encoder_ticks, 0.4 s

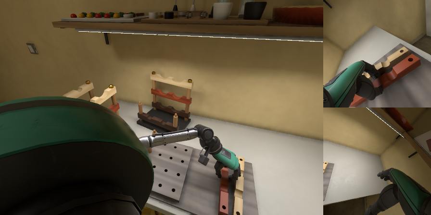R joints 73 28 -42 112 48 -116 54, 464 -92 423, 0 0 -100, 100 0 0, 96, tips 15 -12 123, 21 106 124, 4 106 125, -13 107 122, -28 104 102. L joints 17 46 -27 92 75 -57 -45, 467 234 43, 3 -4 -100, -57 82 -5, 21, tips 15 -29 124, 24 -65 125, 6 -65 125, -10 -40 63, -21 -39 56. Torso joints 388. Base. Head 56 33. Camera 58 74 617, 47 69 -55, 82 -57 -1
2876,2363,1570,3326,2591,733,2659,96,15,-12,123,21,106,124,4,106,125,-13,107,122,-28,104,102,2242,2575,1745,3090,2904,1404,1535,21,15,-29,124,24,-65,125,6,-65,125,-10,-40,63,-21,-39,56,388,0,0,2048,2680,2419

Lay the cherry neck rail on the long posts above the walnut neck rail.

2876,2363,1570,3327,2591,732,2659,96,15,-12,123,21,106,124,4,106,125,-13,107,122,-28,104,102,2243,2579,1747,3097,2904,1399,1542,6,17,-46,120,23,-56,123,5,-55,122,-9,-40,59,-20,-40,54,388,0,0,2048,2679,2419
